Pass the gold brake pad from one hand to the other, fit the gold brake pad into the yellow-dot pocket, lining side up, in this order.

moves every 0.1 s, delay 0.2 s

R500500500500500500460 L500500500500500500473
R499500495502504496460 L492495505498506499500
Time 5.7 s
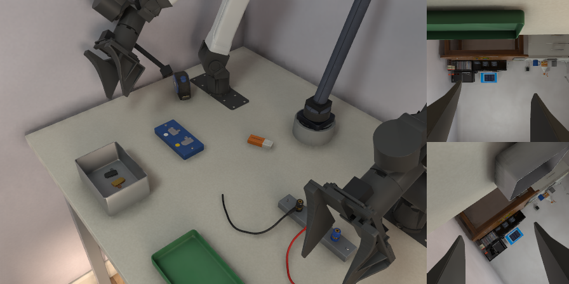C541 R441633442464550421567456441075 L538634326430548446551481416075

R498500487505511490464 L481487514495516498500
R498500477508520483500 L466476525490528496500
R497498469511528477500 L451465535486538496500
R495499466513536473500 L442456541482545496500
R494503466516542470500 L440455544480549495500
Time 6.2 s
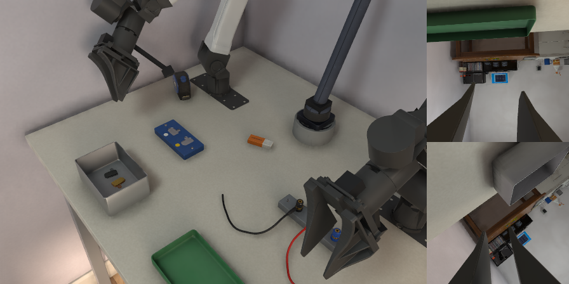C541 R443633437464555425561453436024 L533632330425548454540477411048

R496508468517546468500 L446460542481546495500
R498512471518547467500 L456468536483541495500
R501516473519548467500 L469477528487532495500
R503518474519547468500 L481487519491523496500
R505521473520546468500 L491494513494515496500
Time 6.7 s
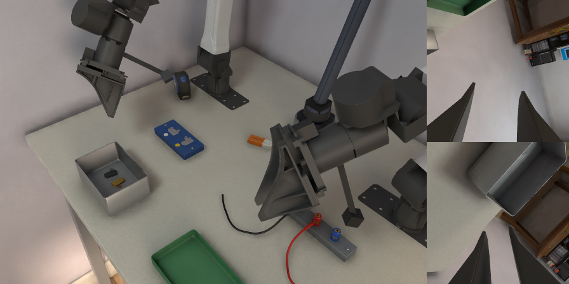C541 R442631419462577448518452414024 L513617343411544486493458410048

R507523473520546468500
R510525473519545467500
R514526472519544465500
R516525477517540467500
R517522482516535471500
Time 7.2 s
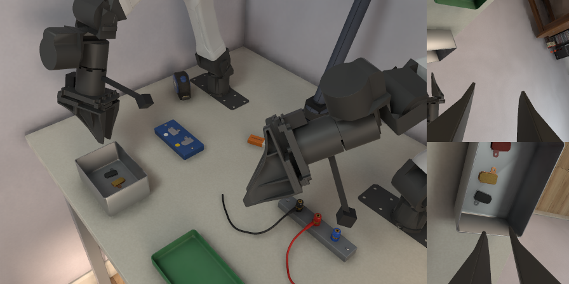C541 R441637404476595478464470412024 L510615346411546496479453414048

R518517490513527476500
R517511496510520482500
R515506499
hold
hold
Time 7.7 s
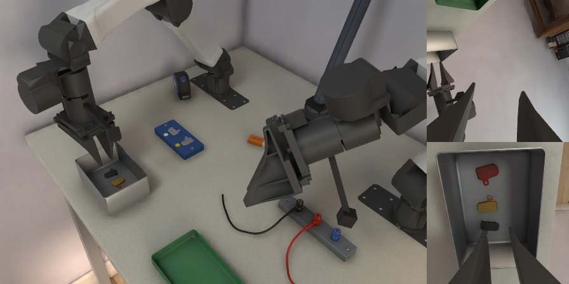C541 R444643396498600496432496427024 L510615346412546496479453414048

R505503498
hold
R504505495501501499500
R506507492502502502500
R509512489503502504500
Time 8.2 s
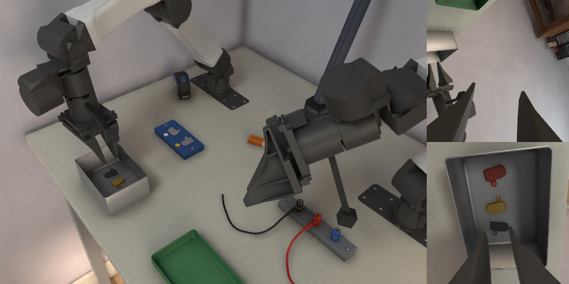C541 R445643397501600499428500430024 L510615346412546496479453414048

R512519487504503504500
R511526489504503504500
R507533494
R501537499504502502500
R496538502
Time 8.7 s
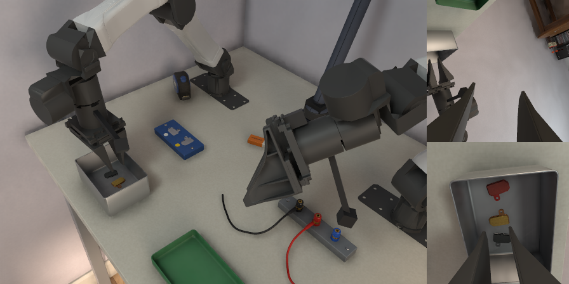C541 R450646394498600500428499431024 L510615346412546496479453414048

R493536502502500501500
R494533501
R495527501
R495521501
R496516501
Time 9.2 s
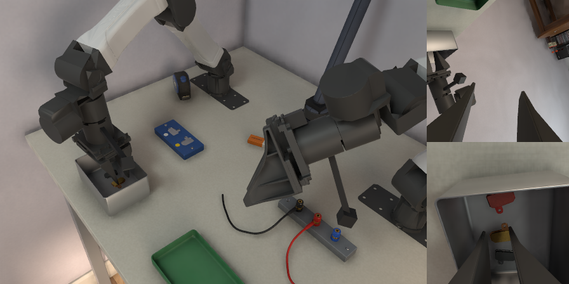C541 R450655394498600503427500431024 L510615346412546496479453414048

L497497503
hold
hold
R498513504503500500492
R496514502502501501500
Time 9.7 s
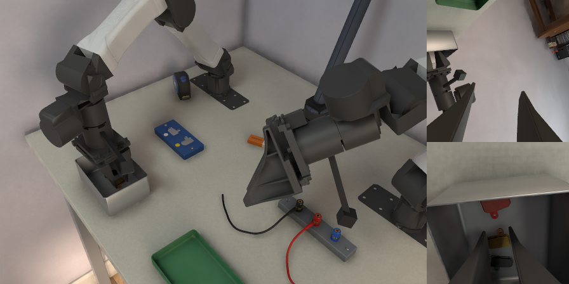C541 R449657393497600501427498431024 L510615346412547496479453414048

R494515500502502502500
R494516500503503501500
R496518501
R497519502
R497517502503502500500
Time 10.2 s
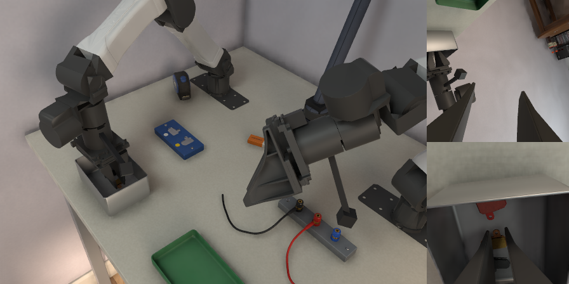C541 R448657392495600501427497432016 L510615346412547496479453414048

R497515502503501500500
R497514503
R498516504504501499500
R498517505505501499500
R498516505
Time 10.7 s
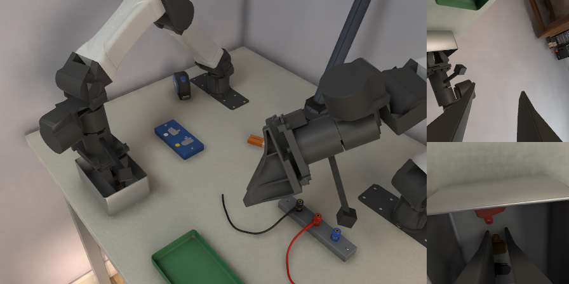C541 R448660393496600502426499432016 L510615346412547496479453414048

R498516505
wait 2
R498516505504501500496
hold
R499516505505501500497
hold
R499516506505501499497
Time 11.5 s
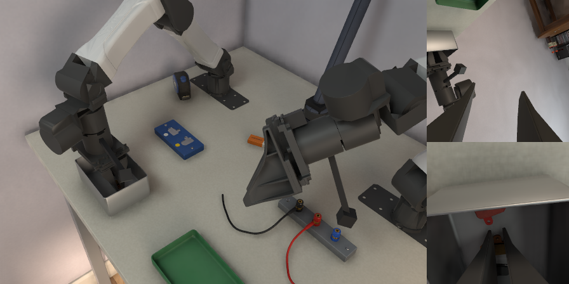C541 R448660392496600502426498432009 L510615346412547497479453414048

hold
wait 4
R501487502502501501500
R503460499499501502500
R507439497497497501500
R509426495494491500500
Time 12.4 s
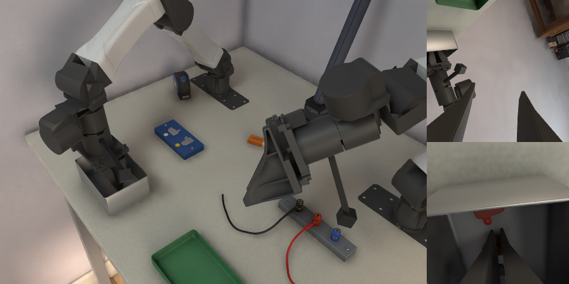C541 R448660393496600503426499432007 L510615346412546497479453414048

R512434497490479500500
R516452501488467498500
R521471505487457497500
R523484505486450497500
R526489502484446500500
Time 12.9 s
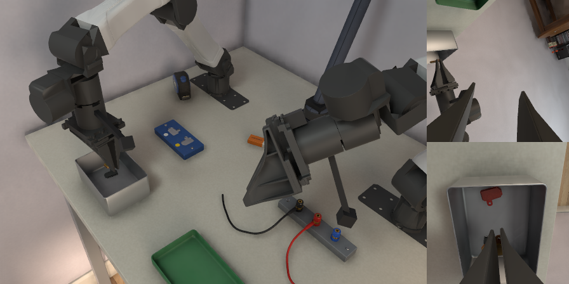C541 R449641391495600494437492423007 L510615346412546497479453414048

R525488499481444503500
R523483496478443505500
R521480494476443507500
R519480493475444509500
R520482494475444511500
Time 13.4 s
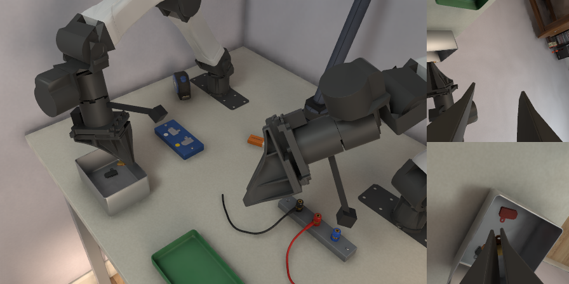C541 R458640393504598481488481403007 L510615346412546497479453414048

R521484495474445512500
R522484495474445514500
R521484495473446515500
R520484494472447517500
R519484494471448519500
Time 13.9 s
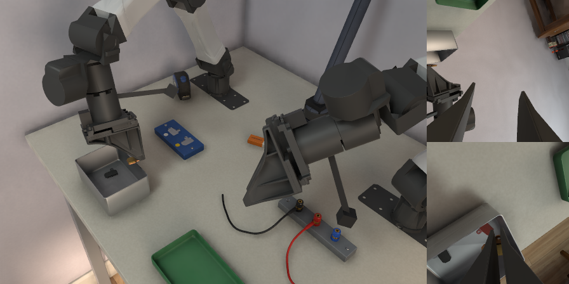C541 R464637393512592463545461420007 L510615346412546497479453414048

R519485494470448520500
R519486494470449521500
R518486493469450522500
R518487493468452523500
R518487492467453524500
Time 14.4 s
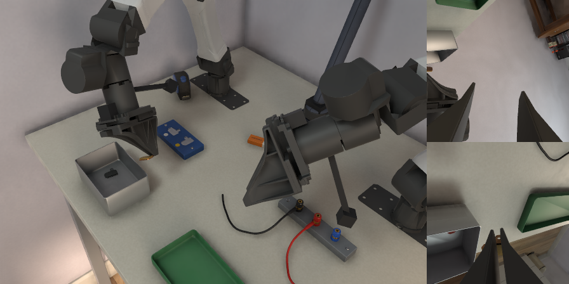C541 R471635393521583448585458468007 L510615346412546497479453414048

R518487492466454525500
R517487491465454526500 L497497505
R517487491464455528500 L492499515500505499500
R518488491464456529500 L486501529501508498500
R518488492463458529500 L478502545501513497500
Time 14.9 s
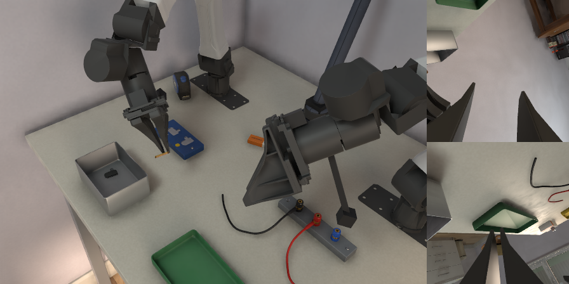C541 R477634393532571437595480524007 L510615347411546497478453414048

R518487492463460529500 L472501558502517496500
R516487492465464526500 L467498567502521497500
R514487491469469523500 L465497572501523497500
R511486491475477517500 L465497573501524497500
R508487491482483512500 L465499570501523498500
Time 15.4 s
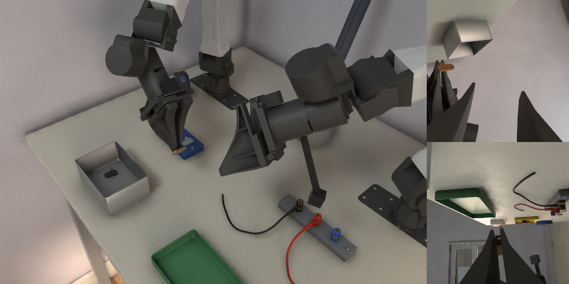C541 R482634394542559431576520562007 L502616365415550516459455420048

R506488493487489508500 L465502555
L467504537501508501500
L473504521
L479500510
hold
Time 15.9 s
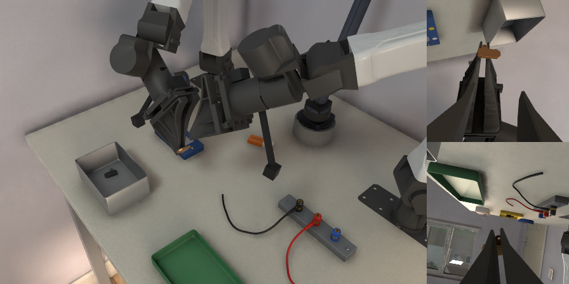C541 R483633392545553429563538568007 L490619387423553535440458431048

R506494500
hold
hold
L495503502502500500500
L498514502504500496500
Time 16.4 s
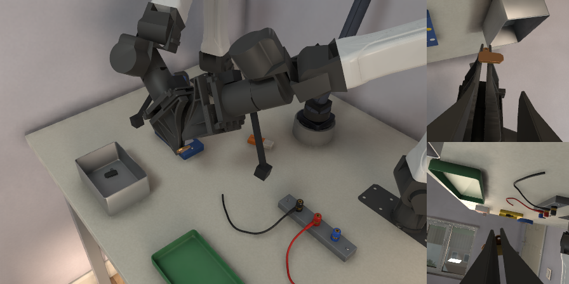C541 R483632392545553428562539568007 L488620388422553534441458431048

L498522502506500494500
L497526502507500492500
L493522502507500494500
L489516502507499496500
L487510504
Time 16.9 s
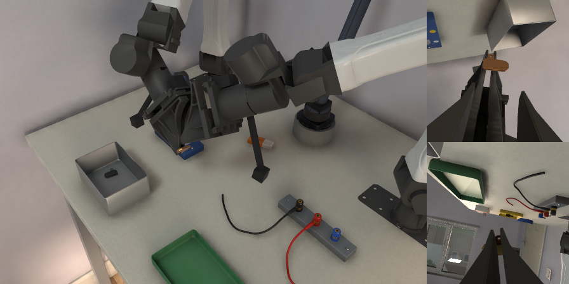C541 R483632392545553428562539568007 L487624389424555536439462430048

L486505505503499500500
L487501505
hold
hold
hold
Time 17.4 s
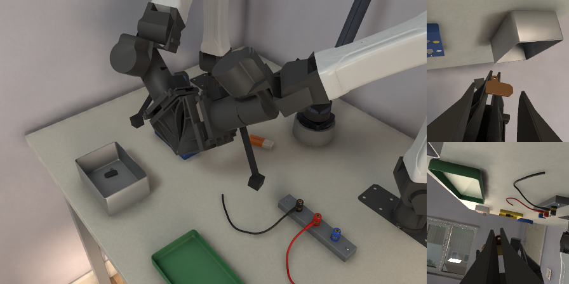C541 R483632392546553428562539568007 L485630389427557538438468429048

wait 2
R507493498496497500500 L492491504502501504500
R507492496495496499500 L492489506503502505500
L493489506502502504500
R506494498 L494491505502501503500
R505495499497497499500 L496493504
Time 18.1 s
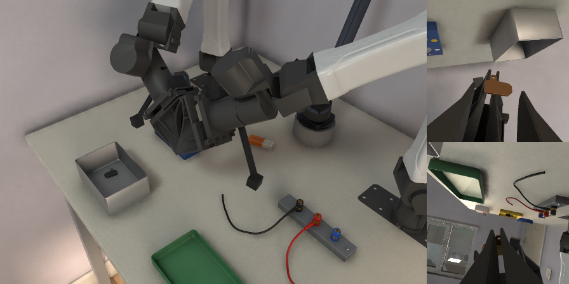C541 R484632391546553428562539568007 L485629390426556538438467428048

hold
hold
R504496499 L496493503501500502487
hold
hold
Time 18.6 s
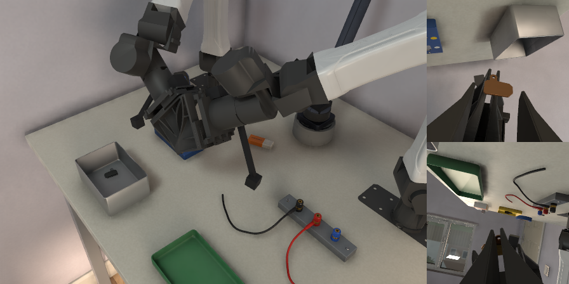C541 R484632391547551428561540568007 L484629390426555539438467429046

hold
L496494503501501502492
hold
hold
hold
